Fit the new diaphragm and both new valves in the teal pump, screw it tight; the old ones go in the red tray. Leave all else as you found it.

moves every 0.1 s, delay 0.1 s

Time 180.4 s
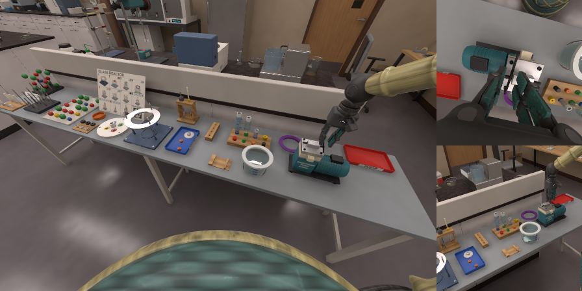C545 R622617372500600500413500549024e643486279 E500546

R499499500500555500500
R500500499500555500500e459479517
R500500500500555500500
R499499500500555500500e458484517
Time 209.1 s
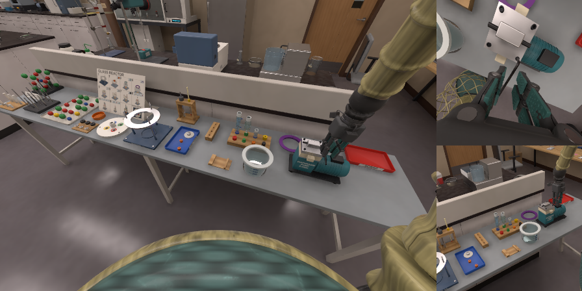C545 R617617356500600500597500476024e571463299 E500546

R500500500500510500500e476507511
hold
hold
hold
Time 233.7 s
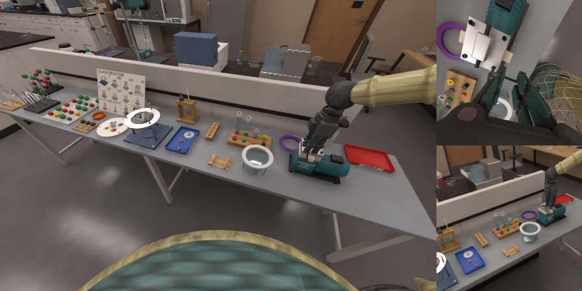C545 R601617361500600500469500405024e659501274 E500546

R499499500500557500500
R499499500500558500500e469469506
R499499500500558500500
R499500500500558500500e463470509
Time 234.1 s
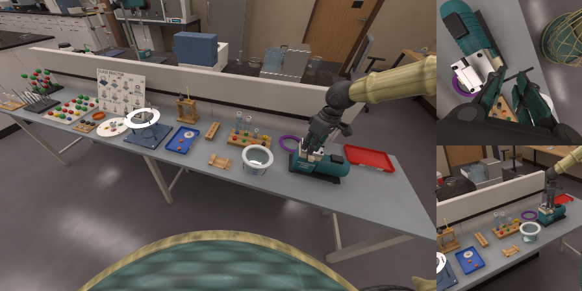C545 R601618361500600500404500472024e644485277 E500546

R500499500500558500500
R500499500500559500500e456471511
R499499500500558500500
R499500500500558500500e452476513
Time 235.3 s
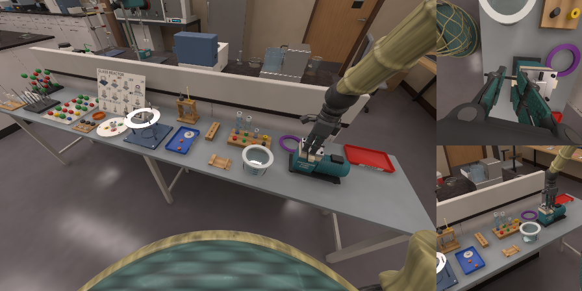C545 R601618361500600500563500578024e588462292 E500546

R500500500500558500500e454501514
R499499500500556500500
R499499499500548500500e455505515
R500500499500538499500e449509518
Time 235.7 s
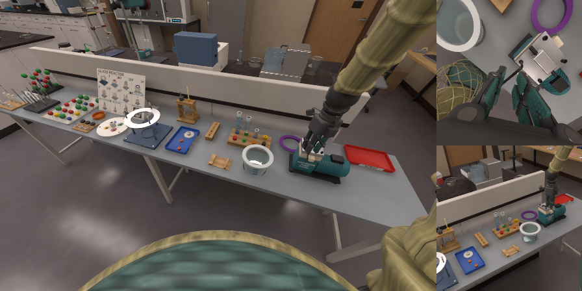C545 R601617361499600500600501504024e568463298 E500546

R500501500500526499500e455511516
R499500501500515500500
R500499500500506500500
R501500499500502500500
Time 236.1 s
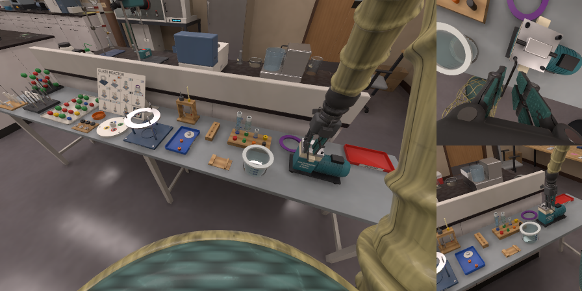C545 R601618361500600500595500470024e552466304 E500546

hold
hold
hold
hold
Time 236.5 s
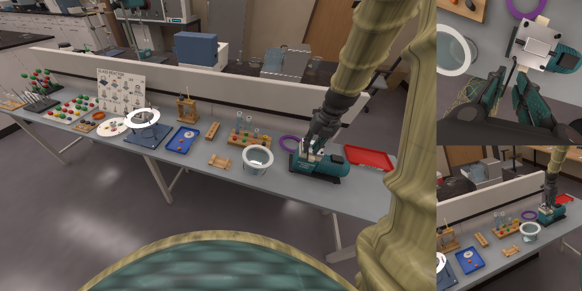C545 R601618361500600500595500469024e551466304 E500546

hold
hold
R499503500500503500500
R498506500500507500500
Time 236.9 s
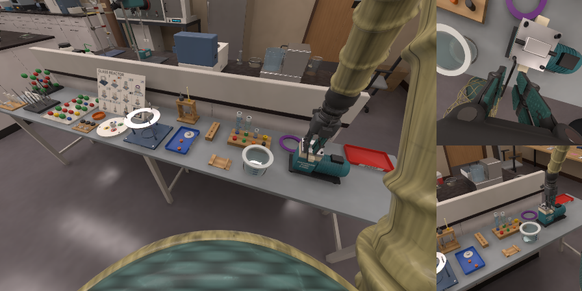C545 R601618361500600500595500469024e551466305 E500546

R498508500
R498507501500502500500
R499505500
R500503500501500500476
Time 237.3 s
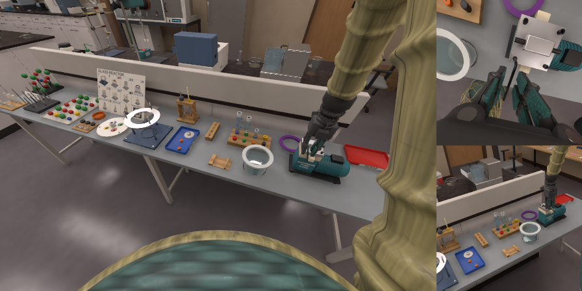C545 R600621361500600500593500463024e550468307 E500546

hold
hold
hold
hold
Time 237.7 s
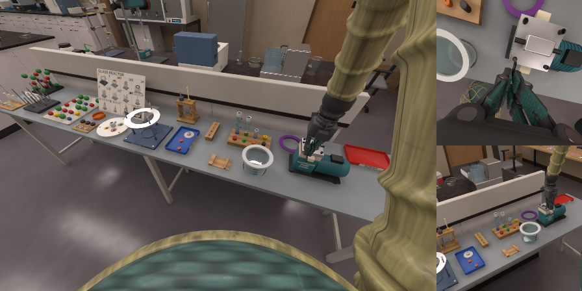C545 R600622361500600500593500463004e551468307 E500546

hold
R500499500499496500500
R507499500496477500500
R515498500493456501500
R518499502495446501500
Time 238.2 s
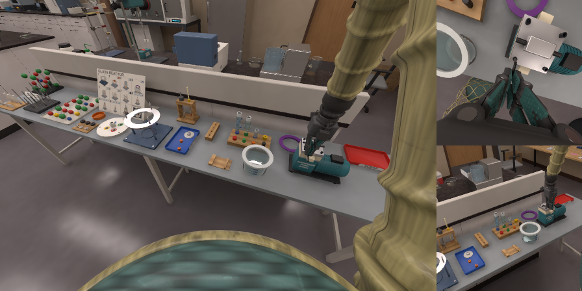C545 R601621361500600497597499477004e553468308 E500546

R518500504499444500500
R516500507501445500500e546495488
R515500511500445500500e547497489
R512500514500444500500e547499489
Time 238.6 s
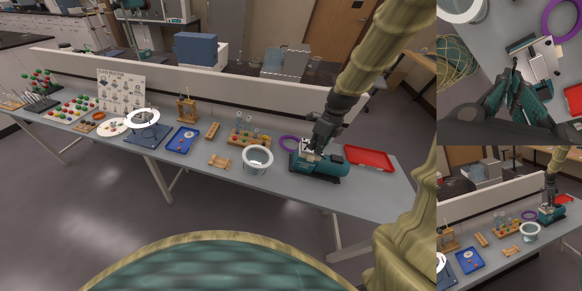C545 R610621364504600494578500563004e575467304 E500546

R509500516501445500500
R505500517502445500500
R502500518501445501500e548506488
R498501518501445501500e550509488
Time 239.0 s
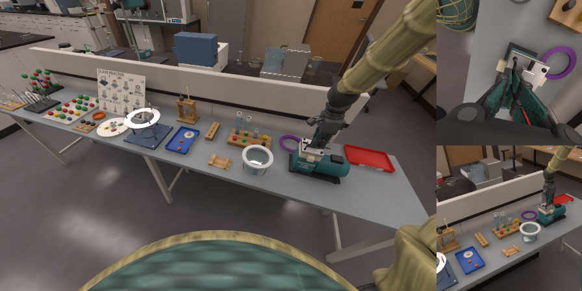C545 R613621370508600498515501599004e588467301 E500546

R494501517501445501500e550512487
R491500515501445501500e549514488
R488500514500445501500e549517489
R485500511500446501500e549520489
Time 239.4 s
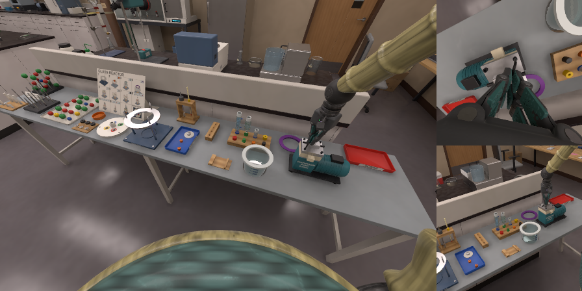C545 R610621378506600504429501571004e613474295 E500546

R483500508501446501500e549523489
R482500504501445502500
R481500500500445502500
R482501496500445501500e544530490
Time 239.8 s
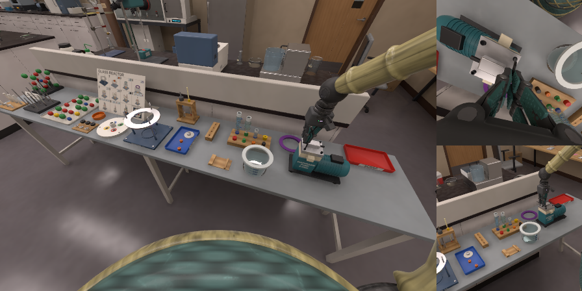C545 R603621380500600507400501495004e632484291 E500546

R483500493500445501500e542531490
R485500489500446501500e540532490
R487500487500445501500e537532490
R490501484499445501500e534532489
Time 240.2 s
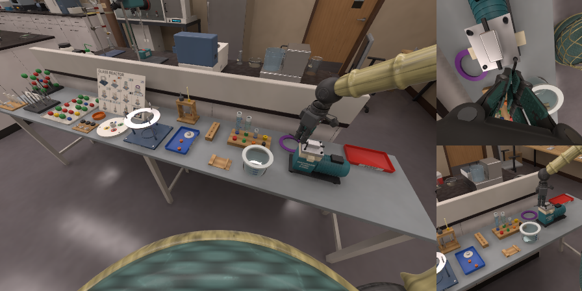C545 R597621378496600505428501430004e645493288 E500546

R493501482499445501500e530531489
R497501481499445501500e528529489
R501500481499445501500e526528489
R504500482499446500500e523527489
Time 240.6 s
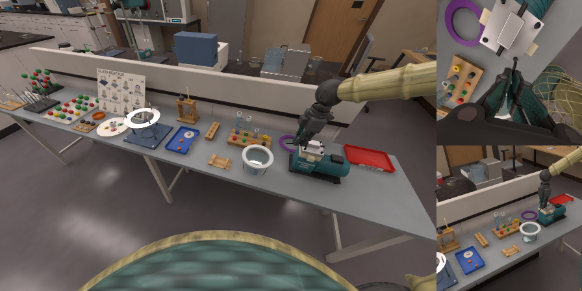C545 R594620371494600501503501400004e658505283 E500546

R507501484499447500500e519524490
R511501487498447500500e517522491
R513500489499449500500e515520490
R511501492499460499500e510515494
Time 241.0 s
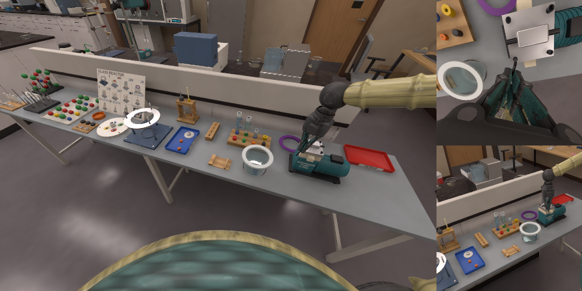C545 R597621364495600495574501433004e667516278 E500546

R507501496500475499518
R503501498499488499500
hold
R499499500
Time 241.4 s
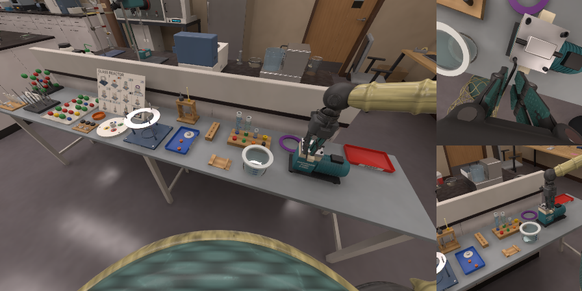C545 R601621362497600494595501470025e670521276 E500546

R499499500500500500500
R499495500
R499491500500501500500
R498490499503510498500
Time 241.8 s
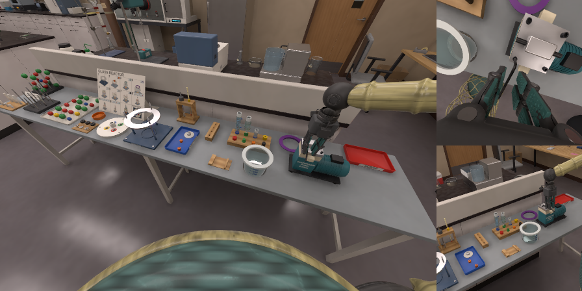C545 R601620362498600493596500470024e670520276 E500546

R496493498506521497500
R496496498505534497500e497489493
R498498499502546499500e494487498
R500500500501551500500
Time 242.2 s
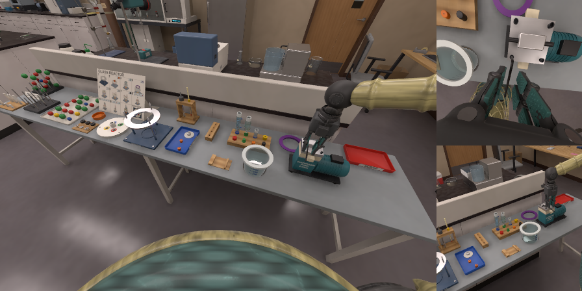C545 R600617361500600500577500436024e669515273 E500546

R500500501500552500500e489481501
R499500499500553500500
R499499500500553500500e486479502
R499499500500553500500
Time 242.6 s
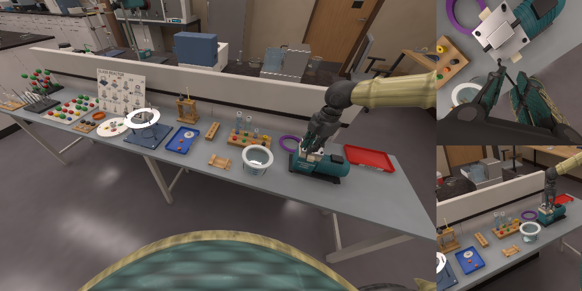C545 R600617361500600500519500402024e664508273 E500546

R500499500500554500500e481476503
R499499500500555500500e479475503
R499500500500555500500e477474505
R499500500500555500500
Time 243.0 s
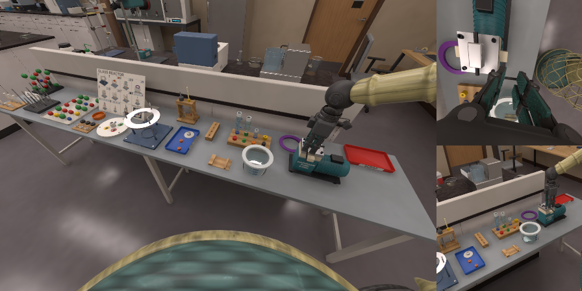C545 R600617361500600500442500419024e657498274 E500546

R500499500500556500500e470471506
R500499499500556500500
R499499499500555500500e465471507
R499499500500555500500
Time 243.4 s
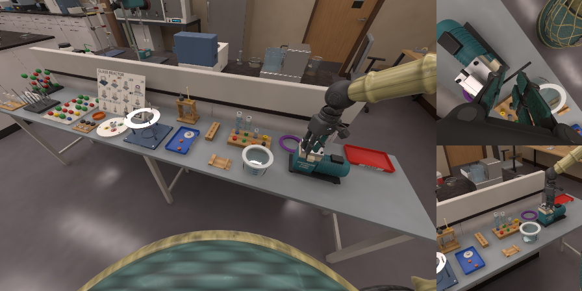C545 R600617361500600500401500489024e644485277 E500546

R500500500500555500500e459473510
R500499500500555500500
R499499500500555500500e456477511
R499499500500555500500
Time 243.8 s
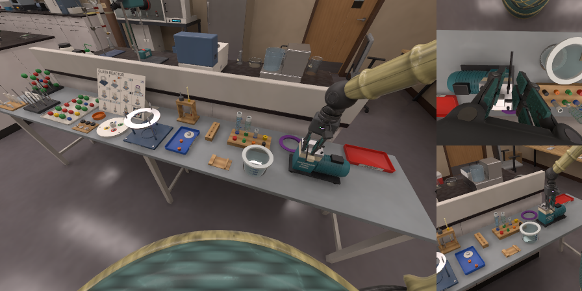C545 R600617361500600500425500566024e626473281 E500546

R500500500500555500500
R500500500500555500500e454485513
R499500500500555500500
R500500500500554500500e456491512
